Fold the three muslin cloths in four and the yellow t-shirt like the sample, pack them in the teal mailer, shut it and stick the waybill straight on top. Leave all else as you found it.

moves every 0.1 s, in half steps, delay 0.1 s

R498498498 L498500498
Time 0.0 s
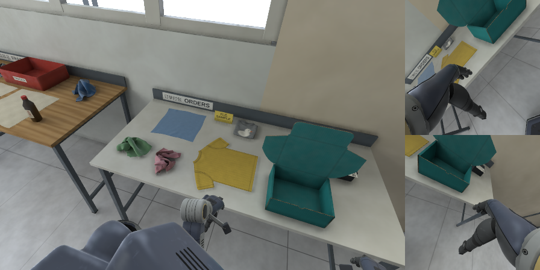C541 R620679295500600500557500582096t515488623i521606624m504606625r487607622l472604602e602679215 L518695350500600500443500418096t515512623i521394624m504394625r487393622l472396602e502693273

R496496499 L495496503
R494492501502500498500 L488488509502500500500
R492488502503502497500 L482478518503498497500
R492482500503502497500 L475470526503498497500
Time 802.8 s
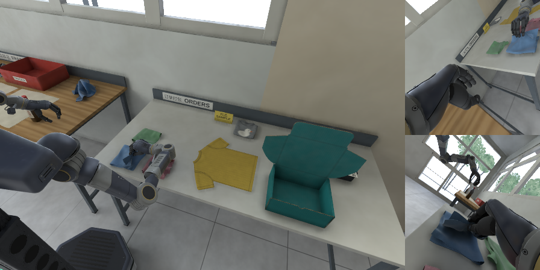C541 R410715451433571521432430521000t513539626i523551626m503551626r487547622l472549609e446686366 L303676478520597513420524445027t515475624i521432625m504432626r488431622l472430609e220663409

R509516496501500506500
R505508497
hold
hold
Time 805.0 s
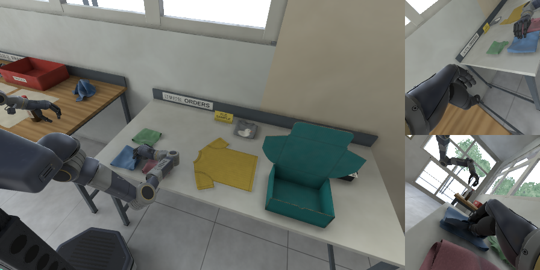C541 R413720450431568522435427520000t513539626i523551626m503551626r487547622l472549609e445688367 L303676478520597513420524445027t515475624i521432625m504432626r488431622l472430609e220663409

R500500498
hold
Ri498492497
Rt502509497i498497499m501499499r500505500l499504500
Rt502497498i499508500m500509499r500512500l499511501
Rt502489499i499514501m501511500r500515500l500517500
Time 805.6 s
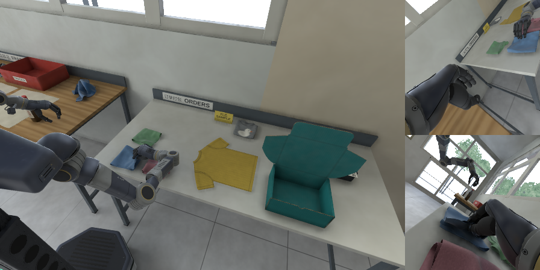C541 R413720450431568522435427520000t513539626i521552626m504553626r487551622l471553610e445688367 L303676478520597513420524445027t515475624i521432625m504432626r488431622l472430609e220663409

Rt502487498i499515500m500514499r500517501
Ri500511499r500510500
Rt500495500i500504499l501505500
Rt500499500m500501500r500501499l501503500
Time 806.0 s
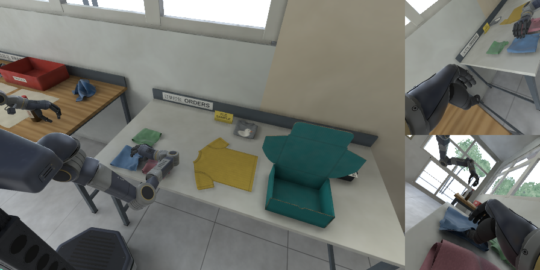C541 R413720450430568522435427520025t515527624i521567625m504567625r487567622l472568610e445688367 L303676478520597513420524445027t515475624i521432625m504432626r488431622l472430609e220663409

hold
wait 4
R505498497
R513498493
R521496491
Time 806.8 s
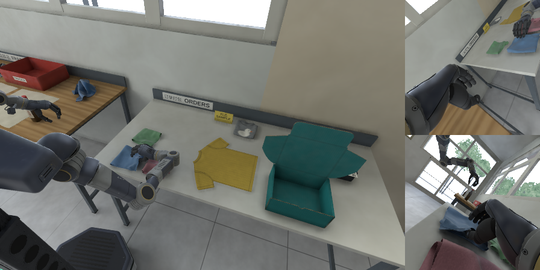C541 R414720450431568522435427520024t515527624i521566625m504566625r487567622l473569609e445687367 L303676478520597513420524445027t515475624i521432625m504432626r488431622l472430609e220663409

R524492489
R526486488500500498500e516482499
R528480488497500495500e520478496
R528474488496500491500
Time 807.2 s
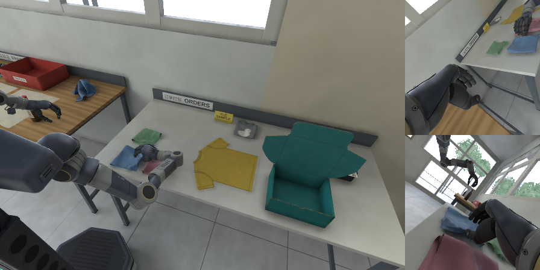C541 R419718448431569522434428521024t515527624i521566625m504566625r487567622l473569609e447686366 L303676478520597513420524445027t515475624i521432625m504432626r488431622l472430609e220663409

R526468490498500490500
R521466491497502488500
R517468492495506487500
R517468492493508487500
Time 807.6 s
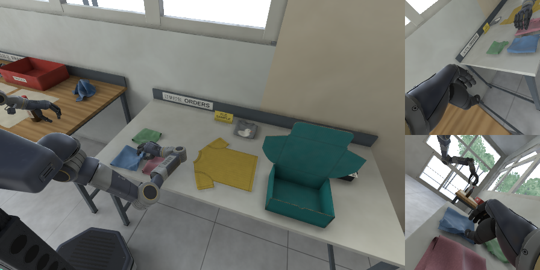C541 R425712446438575521428434524024t515527624i521566625m504566625r487567622l473569609e450681364 L303676478520597513420524445027t515475624i521432625m504432626r488431622l472430609e220663409

R515468493493510487500e515476476
R515468493493512487500e515474474
R515470495495512487500e511476477
R514470497495512487500
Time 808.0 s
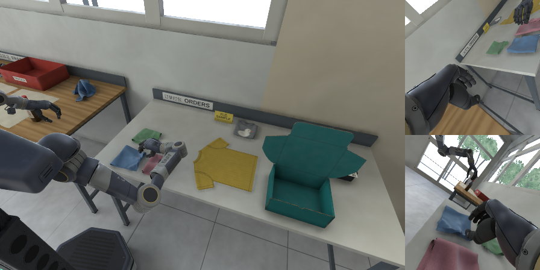C541 R429705445449583521424444534024t515527624i521566625m504566625r487567622l473569609e453675356 L303676478520597513420524445027t515475624i521432625m504432626r488431622l472430609e220663409

R512468497495512487500
R512468497493510487500
R512468497493510487500
R510470500495512487500
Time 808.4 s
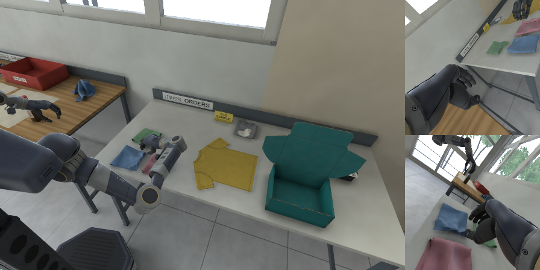C541 R432699445458588521422453542024t515527624i521566625m504566625r487567622l473569609e455671354 L303676478520597513420524445027t515475624i521432625m504432626r488431622l472430609e220663409

R506470501495512487500e512468487
R504472501495510489500
R502476502496508491500
R502482502496506493500
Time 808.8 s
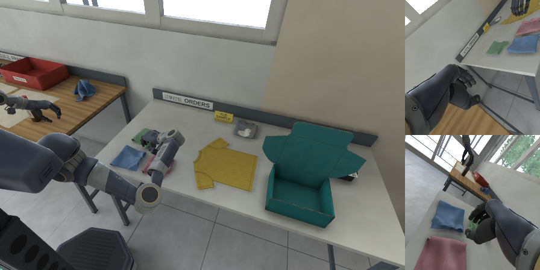C541 R434693445469593520422463551024t515527624i521566625m504566625r487567622l473569609e458664350 L303676478520597513420524445027t515475624i521432625m504432626r488431622l472430609e220663409

R502488500497506495500
R500492498
hold
hold
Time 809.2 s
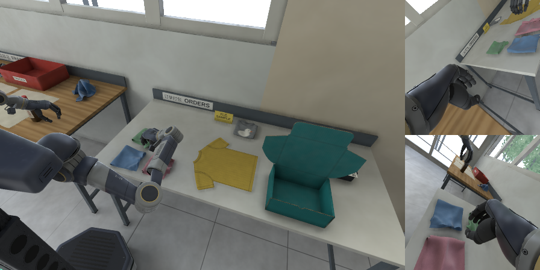C541 R435691445471594519423466553024t515527624i521566625m504566625r487567622l473569609e458662350 L303676478520597513420524445027t515475624i521432625m504432626r488431622l472430609e220663409

hold
Re497512505
Re488536513
Re480556519
Re476560524
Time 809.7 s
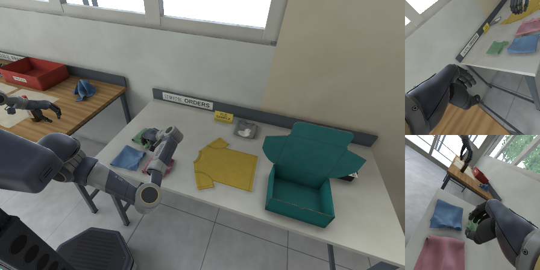C541 R435691445471594519423465553024t515527624i521566625m504566625r487567622l473569609e457666351 L303676478520597513420524445027t515475624i521432625m504432626r488431622l472430609e220663409

Re475556526
Re474554530
Re472550533
R496498501500500498500t500492500i500508500m500508500r500508500l500508500e478538529 L500498498t500508500i500492500m500492500r500492500l500492500
